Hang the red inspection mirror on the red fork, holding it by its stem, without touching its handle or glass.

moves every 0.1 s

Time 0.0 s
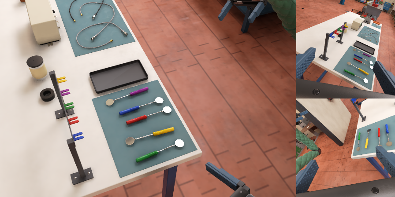C551 R572652460443535426438541567110e688724521 L518640310438528574576495565110e561739220

R502499500500500500488 L502498500
R496503497502500498500
R487511492506501496477
R477519486511501493500 L501499500
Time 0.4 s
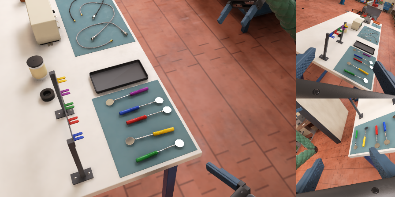C551 R568656457444542428441540570087e686722521 L519640310438528574576495565110e561739220

R470526481515502489489
R464530477517502487500
R461532476517502488488
R460532476516502489500
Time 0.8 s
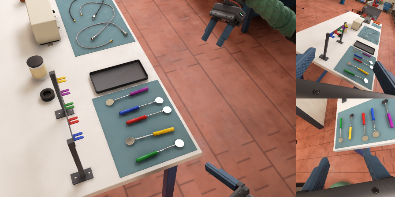C551 R551669448453567443449532580064e670711520 L518640310438528574576495565110e561739220

R459533476514502491489
R460534475511502493500
R460535476508502495488
R461537476507501495500e461504476
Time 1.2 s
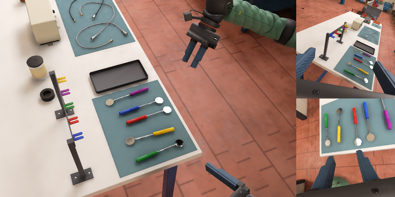C551 R533685437459579454454525585041e653707514 L518640310438528574576495565110e561739220

R461539476508501494489e460503474 L502498501
R464540477511502493500e460497474
R466541479514502491500
R470543482516502489500
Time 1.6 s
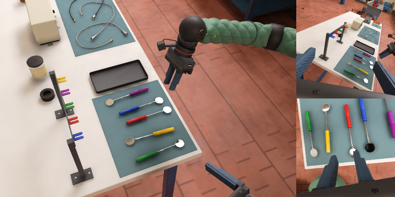C551 R517703428470590470458516589030e636705503 L518640311438528574576495565110e561738220

R474545484518502488500
R479544487517502488500
R484540491515502490500
R490532494510502493500
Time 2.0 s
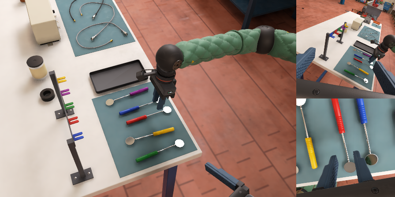C551 R508722423485599492462502592030e621700492 L518640311438528574576495565110e561738220

R495523496505501497500
R498512499
R500504500
hold
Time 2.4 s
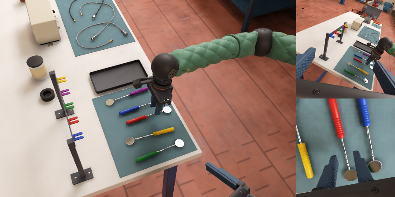C551 R507727422487599494463500593030e619701490 L518640311438528574576495565110e561738220

hold
hold
L502498500
hold
R503497501
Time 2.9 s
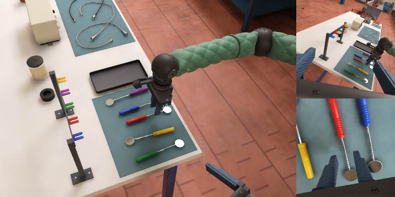C551 R507727422487599494463500593030e619701490 L518640310438528574576495565110e561738220

hold
hold
hold
R502507500501500500500
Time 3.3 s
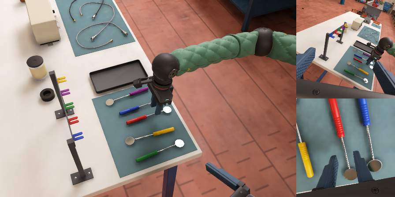C551 R507727422487599494463500593030e619701490 L518640310438528574576495565110e561738220

R502515500
R501515500
R500509500
R501504500
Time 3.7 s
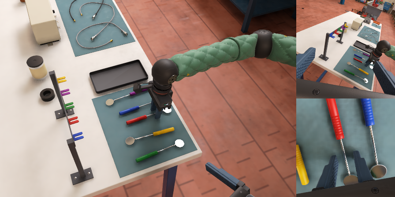C551 R507733422487599495463500593030e620703490 L518640310438528574576495565110e561738220

hold
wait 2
R502499500500500500470
hold
R501498500
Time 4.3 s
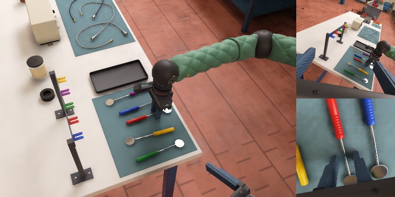C551 R507733422487599495463500593017e620703490 L518640310438528574576495565110e561738220

hold
hold
hold
R501493499
R499484498499500501500
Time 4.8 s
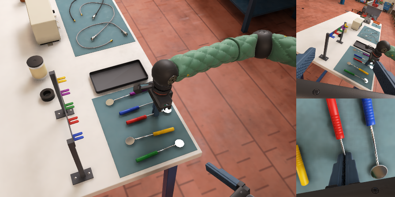C551 R507733422487599495463500593002e620703490 L518640310438528574576495565110e561738220

R493474494497499507500e496499496
R487467489493499515500
R481466484490499521500
R474467480489499524500 L502498501
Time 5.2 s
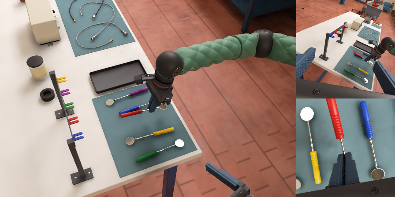C551 R501720418469594487461500592002e621703490 L518640310438528574576495565110e561738220

R470469476488499526500
R468471474487499527500
R467474473487499527500
R465475472488499527500
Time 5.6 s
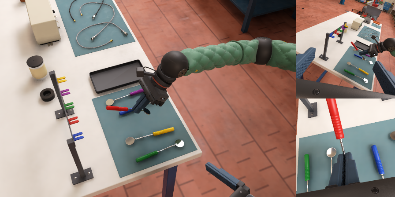C551 R487709407437572471460502592002e621712487 L518640310438528574576495565110e561738220

R465476472488499527500
R465477473488499527500
R466479473488499527500 L502498500
R466480474487499527500
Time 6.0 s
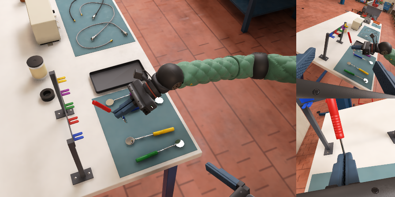C551 R471699396416538461458501591002e618725477 L518640310438528574576495565110e561738220

R466481475487499527500
R468481477488499527500
R473484480489500524500
R479487486491500519500
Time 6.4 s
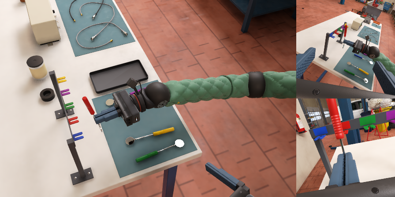C551 R457692386410498456456500590002e614736460 L518640310438528574576495565110e561738220

R488491492494500512500
hold
R501498499
hold
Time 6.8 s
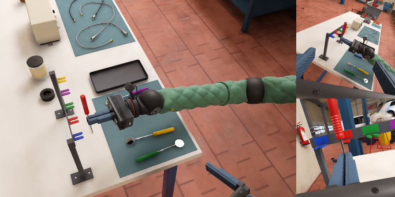C551 R453690384411487456456500590002e612737456 L518640310438528574576495565110e560738220

hold
hold
R502498499
R502498499
R501498499
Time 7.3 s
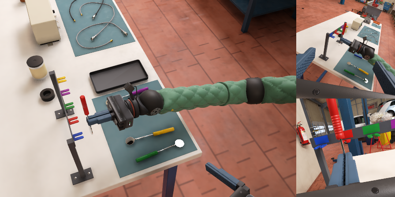C551 R453690384411487456456500590002e612737456 L518640310438528574576495565110e561738220

R501498499500500501500
hold
hold
R497499498
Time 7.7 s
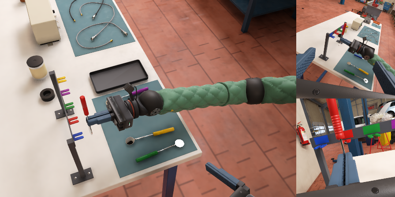C551 R453690384411486456456500590002e612737456 L518640310438528574576495565110e560738220

R492500496500500499500
R489500495
R489500495
R491500495
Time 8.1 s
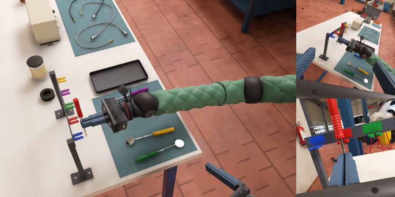C551 R448692382411487456456500590002e609733454 L518640310438528574576495565110e560738220

R492500495
R493500496
R494499497
R497499497
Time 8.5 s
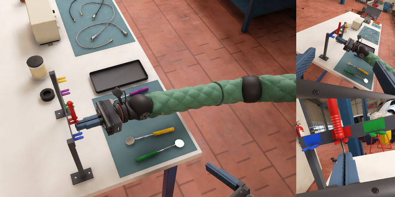C551 R444692381411487456456500590002e606730452 L518640310438528574576495565110e560738220

R499500498
R501501499
R501500499
hold
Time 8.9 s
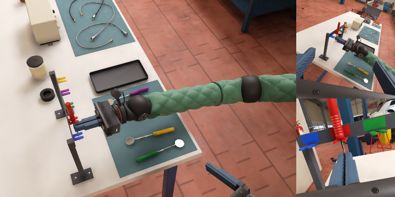C551 R443693380411487456456500590002e606730452 L518640310438528574576495565110e560738220

hold
R503498499
hold
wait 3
R503497499
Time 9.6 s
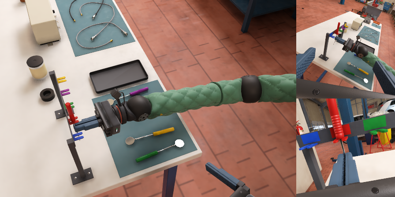C551 R443693380411487456456500590002e606730452 L518640310438528574576495565110e560738220

hold
hold
hold
R502498499500500500529
hold
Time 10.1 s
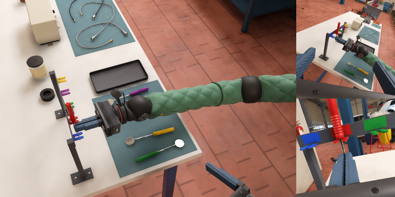C551 R443693380411487456456500590011e606730452 L518640310438528574576495565110e560738220

hold
R502498500
R506498502
R513498506
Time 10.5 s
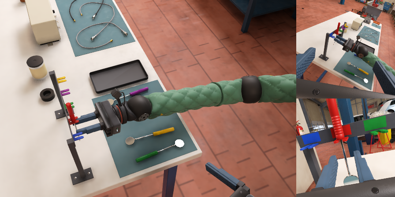C551 R444693380411487456456500590031e606731452 L518640310438528574576495565110e560738220

R525498511e513509515
R536496517e521516521
R543495521e526522522
R544494521e527521521
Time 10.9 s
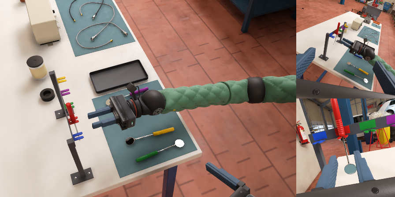C551 R457693387411487457456500590031e616740459 L519640311438528574576495565110e560738220

R539493518e523515519
R529493513e516507515
R518496507e509503510
R509497504e503498506
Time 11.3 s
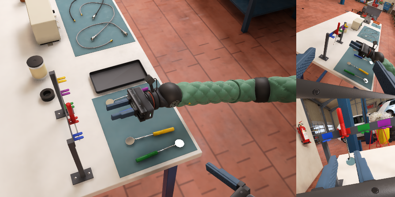C551 R470691393411487457456500590031e625746465 L518640310438528574576495565110e561738220

Re499497502
L502498500
hold
hold
